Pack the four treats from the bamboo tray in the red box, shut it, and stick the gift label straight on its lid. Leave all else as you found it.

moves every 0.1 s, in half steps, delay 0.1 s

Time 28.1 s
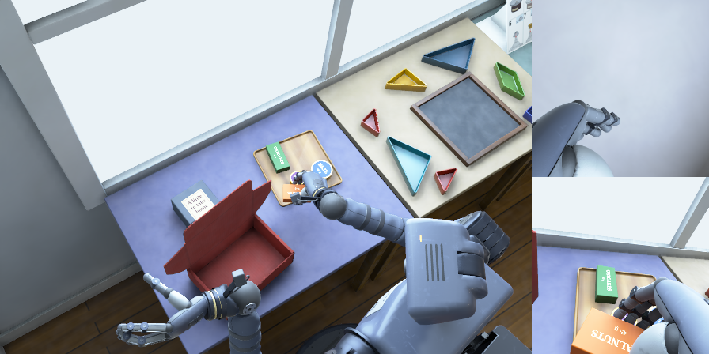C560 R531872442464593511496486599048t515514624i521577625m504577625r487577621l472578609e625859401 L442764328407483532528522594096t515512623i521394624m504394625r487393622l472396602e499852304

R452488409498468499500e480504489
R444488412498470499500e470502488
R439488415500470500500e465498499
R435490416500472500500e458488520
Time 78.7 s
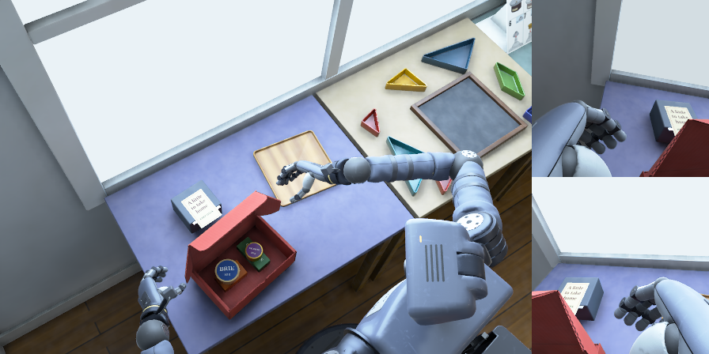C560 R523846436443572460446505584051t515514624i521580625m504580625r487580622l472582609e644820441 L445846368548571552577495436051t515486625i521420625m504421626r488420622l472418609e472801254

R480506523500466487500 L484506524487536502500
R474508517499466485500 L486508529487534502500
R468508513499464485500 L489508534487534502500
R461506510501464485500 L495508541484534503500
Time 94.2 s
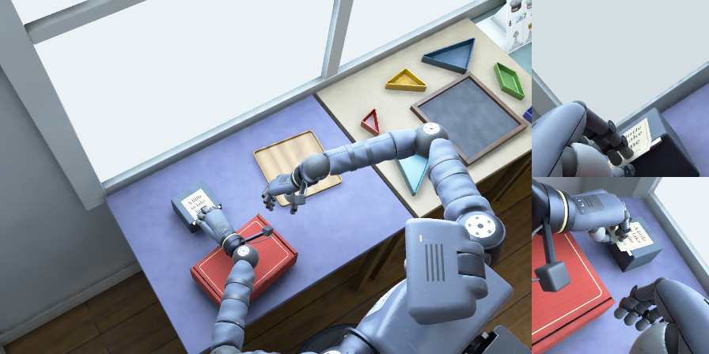C560 R520864429510597479406516530051t516514624i521579625m504580625r487580622l472582609e616802450 L466879428464581547549559436004t515463624i521445625m504444625r487447622l472447609e483837312

Rt499504500i500496500m500496500r500496500l500496500 Lt501490497r501503499
Rt499505500i500495500m500495500r500495500 L500498500i499507498
Rt500505500m500495500r500495500l500496500 L499490502
Rt500505500i500495500m500495500r500495500l500496500 L496478505m500504498l500501500
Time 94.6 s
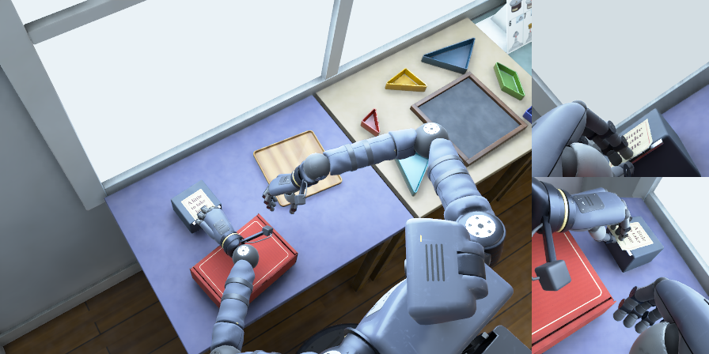C560 R520864429510597479406516530043t515517624i521575625m504576625r487576622l472578609e616802450 L466878429464581547549559436000t515460623i521445625m504444625r488447622l472447609e483837312

Rt500504500i500496500m500495500r500495500l500495500 L496466507i500507497
Rt500504500i500496500m500495500r500495500 L494450506i500507497m500503499r500503499
Rt500504500i500496500m500495500r500495500l500495500 L494438506r500501500
Rt500504500i500496500m500495500r500495500l500495500 L499426502e474468502
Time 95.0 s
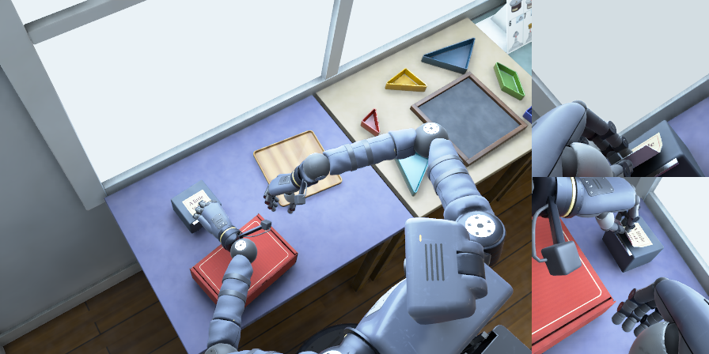C560 R520864429510597479406516530033t515522625i521570625m504570625r488570622l472573609e616802450 L465870430464581547549559436000t515458623i521447625m504446624r488450621l473448609e481835312

Rt500505500i500496500m500495500r500495500l500495500 L503420497e473466500
Rt500505500i500496500m500495500r500495500l500495500 L511420487e475470492
Rt500505500i500496500m500495500r500495500l500494500 L521424475504498501500e482480486
Rt500505500i500496500m500495500r500495500l500494500 L534450454509494505500e493500470
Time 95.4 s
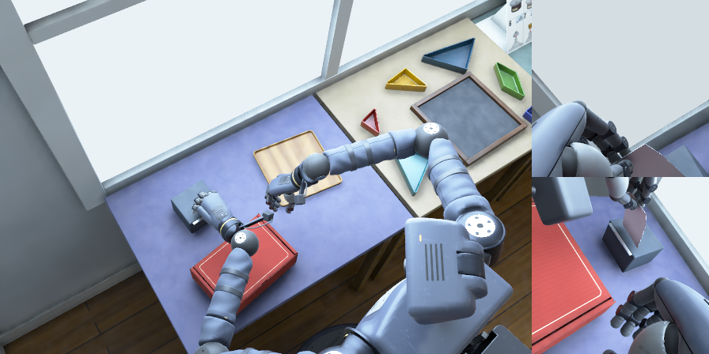C560 R520864429510597479406516530021t515528625i521565625m504563625r488563622l472566609e616802450 L467851427464580547549560437000t515458623i521447625m504446624r488450621l473448609e474828310

Rt500505500i500496500m500495500r500495500l501494500 L550478436513492506500
R496500494t500505500i500496500m500495500r500495500l501495500 L558500426515490507500
R487500487t500505500i500496500 L559508422516490507500e523538449
R473500479t500505500i500495500 L561512423517490506500e525536449
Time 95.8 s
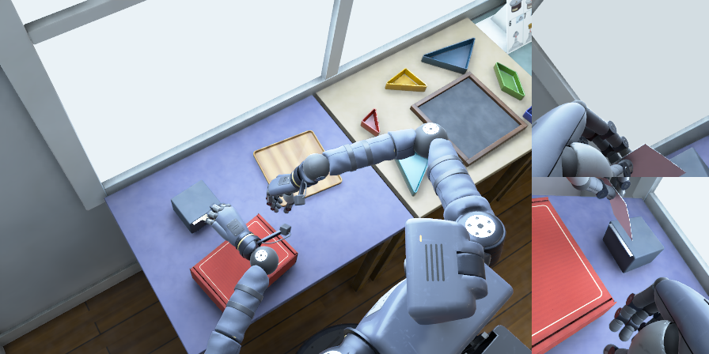C560 R519864428510597479406516530011t515533625i521560625m504557625r487558622l473560609e616802450 L477848415457574552550567445000t515458623i521447625m504446624r488450621l473448609e476832303

R463500471t500504499i500499500 L561514423517490506500e528534452
R458500467t500508497i500496499m500498499 L558514426516490507500e531534457
R460500468t499500500i500499500m499500500 L553512433515490507500e529530461
R470500476 L540508450511494506500
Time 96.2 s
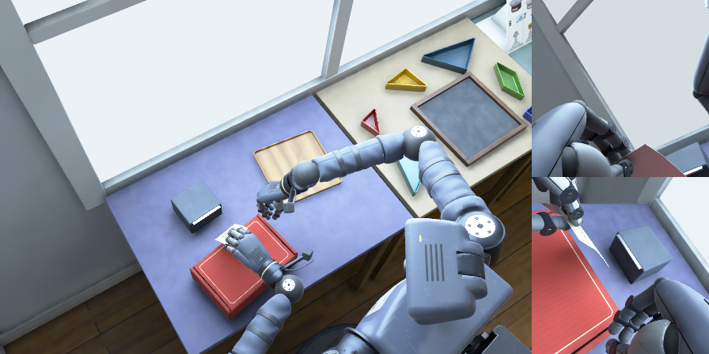C560 R510864421510597479406516530000t515541623i521556625m504555625r488557622l473559609e606803448 L490850397450564558550576459000t515458623i521447625m504446624r488450621l473448609e483840291

R483500486m500501500 L525506468507496504500
R494500494498500499500 L513506487
hold
hold
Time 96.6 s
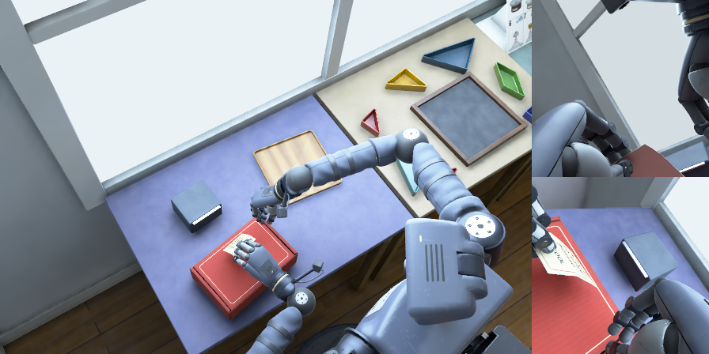C560 R508864419511597478406517530005t515537624i521557625m504556625r488557622l473559609e603804447 L494851393447561559549578462000t515458623i521447625m504446624r488450621l473448609e485842288

Lm500504498
R500500500 L501500498
L503504499497500501500
R498500499 L503510499494500504500
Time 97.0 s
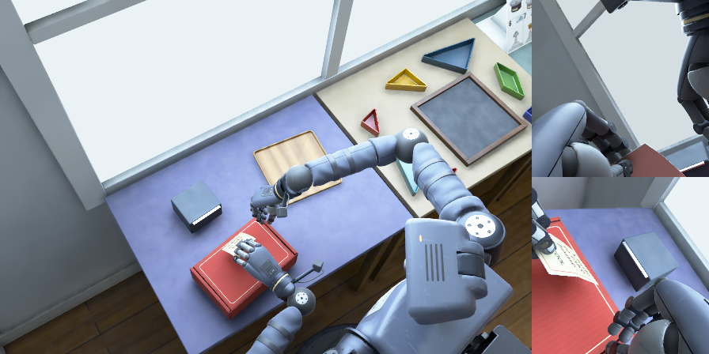C560 R508864420511597478406517530005t514537624i521557625m504556625r488557622l473559609e603804447 L494851393447562559549578462000t515458623i521447625m504446624r488450621l473448609e485842288

R494500494 L504520499493500508500
R485500487 L505528497492500510500
R470500476 L506532496496500507500
R459500465e454496485 L506530494499500504500
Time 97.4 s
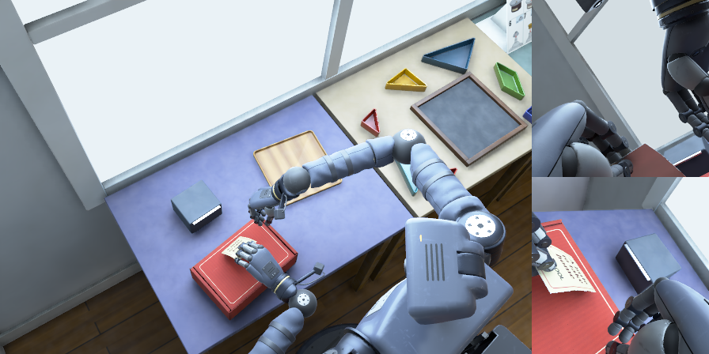C560 R506864418511597478406517530005t514537624i521557625m504556625r488557622l473559609e601804446 L495856393444561555545579458000t515458623i521447625m504446624r488450621l473448609e486843288

R453500457 L509528490504500506500
R449500456502500501500 L513528485508500507500
R449500456 L514530483510500508500e511508493
R449500456 L513530485510500509500e509506497
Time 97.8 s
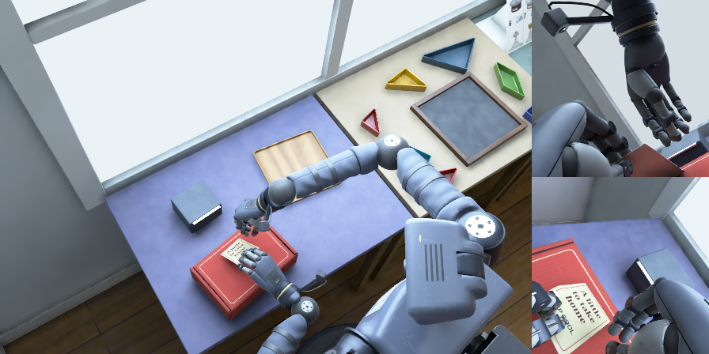C560 R495864409511597479406517530005t514537624i521557625m504556625r488557622l473559609e590804442 L497862390441557558541582461000t515458623i521447625m504446624r488450621l473448609e489845287

R452504459 L510532489510500509500
R460510462 L509530490510500508500
R478520472 L506520494507500504500
R497528484 L506512496503500503500
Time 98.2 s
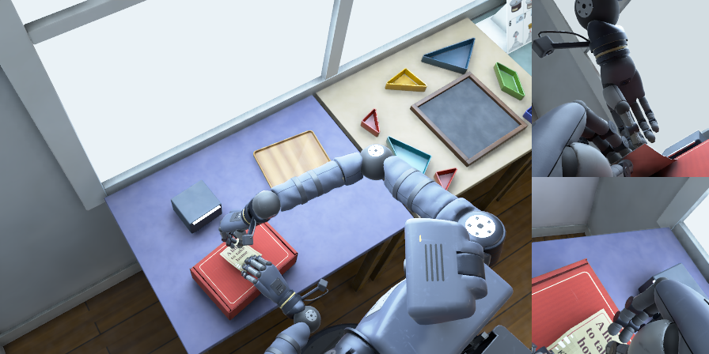C560 R486865400511597479406517530005t514537624i521557625m504556625r488557622l473559609e579805435 L499868388438548562536588468000t515458623i521447625m504447624r488450621l473448609e492847286

R506530494 L503506499
R508528496499500502500
R505526497
R503524497
